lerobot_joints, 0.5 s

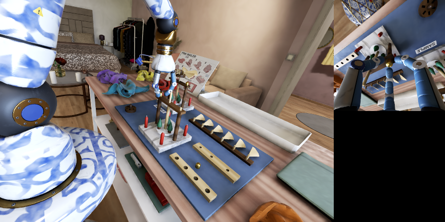R joints -28 17 -7 106 0 57 -9, 457 154 184, 2 -3 -100, 86 51 0, 28, tips 0 -21 146, 19 11 147, -19 11 147. Torso joints 526. Base. Camera 129 -324 408, 54 70 -47, 82 -55 14
{"j1.pos": -28.4, "j2.pos": 16.7, "j3.pos": -7.0, "j4.pos": 106.0, "j5.pos": -0.1, "j6.pos": 56.8, "j7.pos": -8.8, "grip.pos": 19, "thumb_x.pos": 0.0, "thumb_y.pos": -21.5, "thumb_z.pos": 146.2, "index_x.pos": 19.4, "index_y.pos": 11.1, "index_z.pos": 146.5, "middle_x.pos": -18.7, "middle_y.pos": 10.9, "middle_z.pos": 146.7, "t1.pos": 526.0, "forward.pos": 0.0, "left.pos": 0.0, "turn_left.pos": 0.0}

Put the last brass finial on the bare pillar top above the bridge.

{"j1.pos": -22.9, "j2.pos": 17.3, "j3.pos": -8.8, "j4.pos": 97.3, "j5.pos": 1.0, "j6.pos": 65.0, "j7.pos": -21.1, "grip.pos": 20, "thumb_x.pos": 0.0, "thumb_y.pos": -21.9, "thumb_z.pos": 146.1, "index_x.pos": 19.5, "index_y.pos": 11.3, "index_z.pos": 146.5, "middle_x.pos": -18.3, "middle_y.pos": 10.9, "middle_z.pos": 146.8, "t1.pos": 526.4, "forward.pos": 0.0, "left.pos": 0.0, "turn_left.pos": 0.0}
